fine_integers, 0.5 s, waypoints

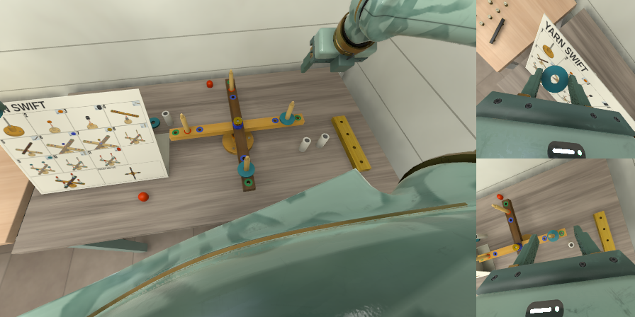R 412 -380 317, 47 -17 -86, -35 -94 0, 68. L 567 365 321, 46 19 -87, 37 -93 -1, 49. Base. Camera 99 -25 638, 43 -18 -89, -39 -92 0
41230,-37965,31697,29039,-5229,7864,6844,56659,36465,32100,-28870,-5530,-7666,4938,0,0,0

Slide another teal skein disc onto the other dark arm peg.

41245,-38010,31632,29095,-5244,7751,6844,59009,34697,36338,-29050,-5091,-7826,3936,53,24,0
